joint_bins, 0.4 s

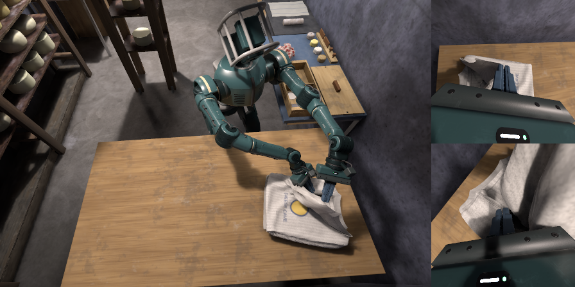R joints 102 9 -117 74 -118 40 69, 664 23 69, 70 24 -67, 32 -95 0, 3. L joints 100 -9 -63 16 -97 59 -18, 736 -48 250, 56 -50 -66, -66 -75 0, 2. Torso joints 276. Base. Camera 786 -506 1060, -48 21 -85, 45 89 -3

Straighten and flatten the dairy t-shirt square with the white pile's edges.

125 122 128 121 112 142 155 0 128 128 128 128 128 128 128 0 128 128 128 128
